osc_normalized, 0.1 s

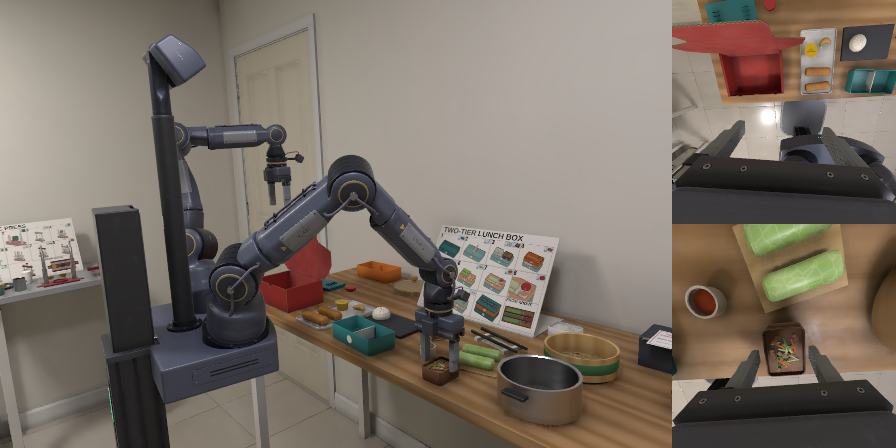R 469 -410 44, 0 0 -100, 18 -98 0, 69. L 361 235 387, 0 0 -100, 0 -100 0, 110. Base. Camera -254 -1208 559, 49 86 -16, 86 -50 -5

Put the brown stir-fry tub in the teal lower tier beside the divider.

[0.002, -0.004, -0.016, 0.000, 0.000, 0.000, -0.20, 0.000, 0.000, 0.000, 0.000, 0.000, 0.000, -1.00, 0.000, 0.000, 0.000]
